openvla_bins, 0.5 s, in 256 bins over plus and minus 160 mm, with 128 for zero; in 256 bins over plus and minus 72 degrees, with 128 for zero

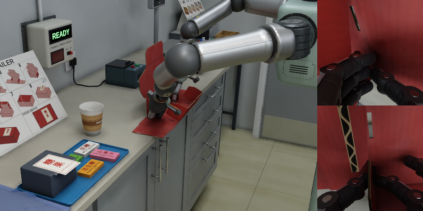R 68 -43 1903, -21 87 45, -39 35 -85, 0, tips 0 -6 144, 23 53 146, 0 9 142, -23 37 147. L -16 32 1702, -16 43 89, -57 69 -44, 0, tips 0 8 145, 23 -2 146, 0 -6 147, -23 -1 146. Base. Camera 1598, 2 -93 -37

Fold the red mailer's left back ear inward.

128 128 128 128 128 128 0 128 128 128 128 128 128 128 128 128 128 128 128 141 119 147 96 119 117 1 128 128 128 128 128 128 128 128 128 128 128 128 128 128 128
